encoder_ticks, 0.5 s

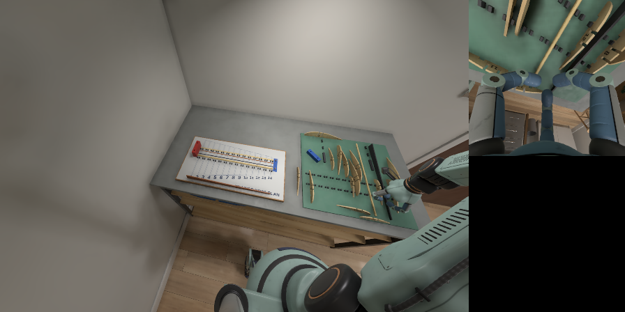R joints 42 40 104 -3 28 51, 368 -363 71, 1 -11 -99, 0 -99 11, 19, tips 0 -18 133, 15 9 132, -15 9 132. Torso joints 319. Base. Camera 37 224 737, 53 11 -84, 20 -98 0
2524,2508,3231,2010,2369,2631,19,0,-18,133,15,9,132,-15,9,132,319,0,0,2048

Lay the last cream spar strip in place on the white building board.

2520,2563,3222,2002,2322,2643,20,0,-17,133,16,9,133,-15,9,132,319,0,0,2048
